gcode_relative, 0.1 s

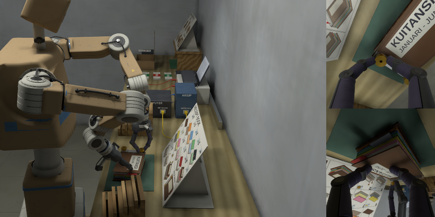R 313 -15 65, 54 36 -76, -55 83 0, 33, tips 0 -25 146, 0 25 147. L 395 106 75, 0 0 -100, -92 -38 0, 18, tips 0 18 145, 0 -16 146. Base. Camera 192 -1340 859, 19 91 -37, 98 -19 2

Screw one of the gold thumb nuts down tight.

T1 G91 G1 X0.0 Y0.0 Z0.0 A0.0 B0.0 C0.0 S31.8
T2 G91 G1 X0.0 Y0.0 Z0.0 A0.2 B0.1 C3.0 S12.9
T2 M100 (thumb) 0.0 5.1 1.0
T2 M100 (index) 0.0 -8.1 2.0
